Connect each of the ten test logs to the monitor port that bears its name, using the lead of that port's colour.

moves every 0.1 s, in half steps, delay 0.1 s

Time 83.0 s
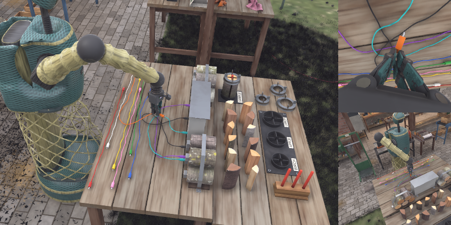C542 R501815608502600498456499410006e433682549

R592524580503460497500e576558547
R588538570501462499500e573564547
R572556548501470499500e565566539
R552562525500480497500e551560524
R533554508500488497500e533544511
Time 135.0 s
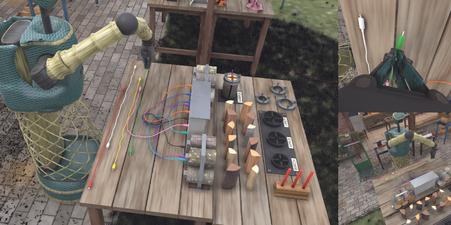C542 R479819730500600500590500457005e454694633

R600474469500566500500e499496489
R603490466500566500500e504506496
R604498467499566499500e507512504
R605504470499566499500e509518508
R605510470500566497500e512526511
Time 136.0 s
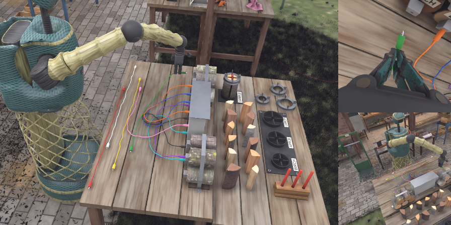C542 R531826716499600500495500400005e461709638

R520542496
R506520500
hold
R500500500500500500500
hold
R501500501
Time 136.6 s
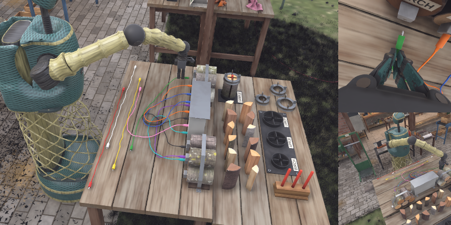C542 R534831715500600500491500400005e463713639

R509500505500504500500
R518500510500506500500
R520500507500504500500
R518500500
R515498498
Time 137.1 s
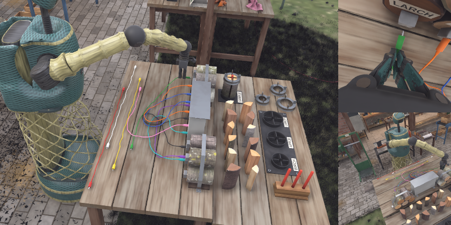C542 R538831717500600500488500401005e464717641

R515498498
R514500499
R515500498
R518500498
R521500497500500497500
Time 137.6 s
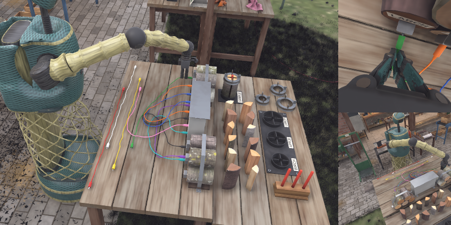C542 R540831717499600500488500401005e464720641

hold
hold
hold
R505498497
R500498497500500497512
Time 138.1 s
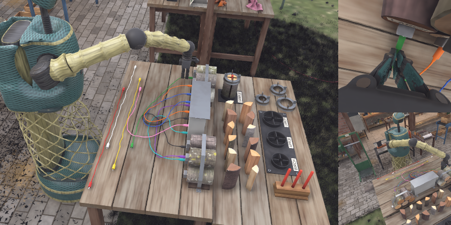C542 R541831717499600500488500401005e464720642

R497498497
hold
hold
hold
hold
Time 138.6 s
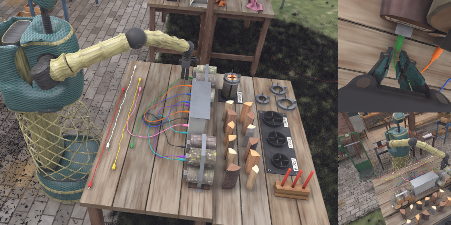C542 R541831716500600500488500401018e464719641

R497496500
R487484502
R476472503500498500500e492470488
R456456498500490500500e486448477
R436450488500476500500e478428464
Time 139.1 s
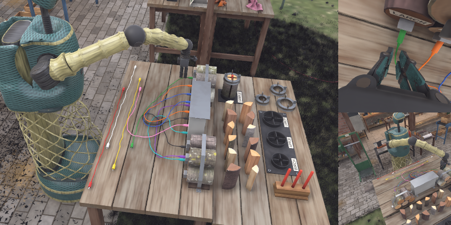C542 R536826716501600500491500400018e462712639

R418462475500460500500e477426450
R407482463499446501512e482436439
R404498454500440503500
R405506450500438503500
R405508450500438503500
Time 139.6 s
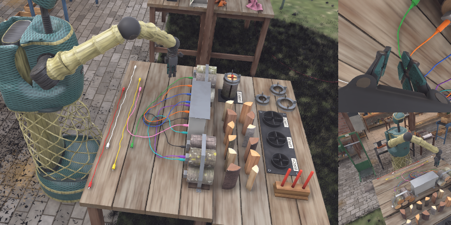C542 R512822706501600500538500408030e457695623

R405506450500438503500e490472430
R406506449500438503500e490478430
R406506449499438501500e489478434
R404506449499438501500e488480438
R405506450500438503500e487484440
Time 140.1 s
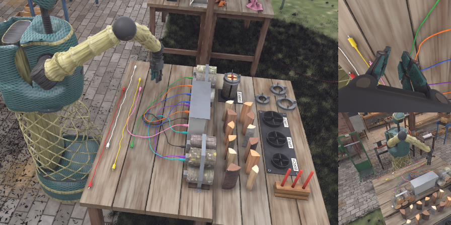C542 R487823692501600500583499444030e454687606

R405510450500440503500e488488444
R409516451499442501500e492492452
R421528459499452501500
R439538469499466501500
R465538482500482503500
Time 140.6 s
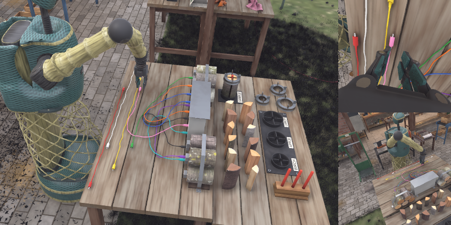C542 R465829680501600500599499488030e452685597

R488532492
R500520497500498500500
R500508500
hold
hold
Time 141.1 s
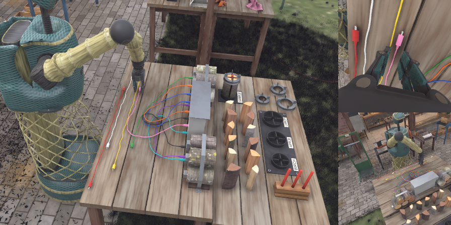C542 R464834679500600500600500491030e453687598

R504514501500500500490e510514501
R507526501
R507528501
R504522501
R503512500
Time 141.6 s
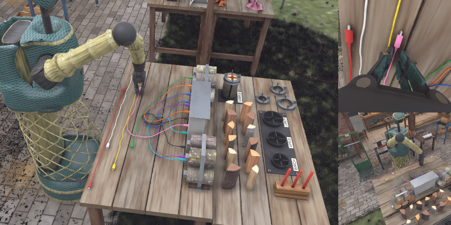C542 R465839679500600500600500491020e456691600

R504504498
R510500498
R511500499
R508500500
hold
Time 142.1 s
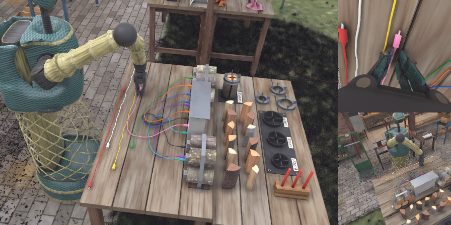C542 R467840679500600500600500491020e456691600

R497500500
R494502500
R494506500
R497508500
R499506501
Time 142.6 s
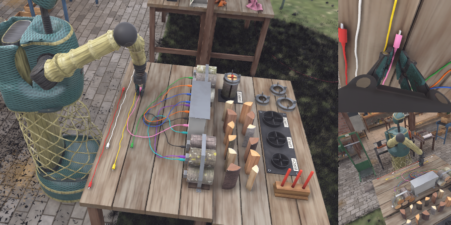C542 R466841678500600500600500491020e457692601

hold
R500502500
R500502500500500500480
hold
hold
hold
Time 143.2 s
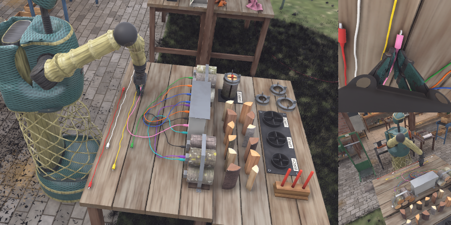C542 R466841678500600500600500491006e457692601

hold
hold
R500482500500502500500
R500458500500506500500e485478478
R506428503500522500500e471460472
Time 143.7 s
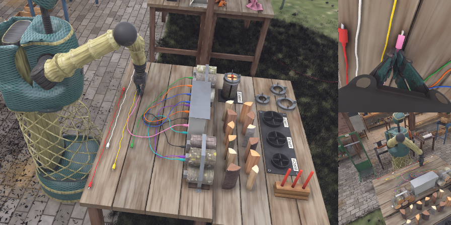C542 R466837679501600500599499489005e455689599

R516408506500542500500e463450475
R541404518500554500500e464454486
R564416528499562501500e473466503
R584436535499564501500e487484523
R596452540500564500500e499496540
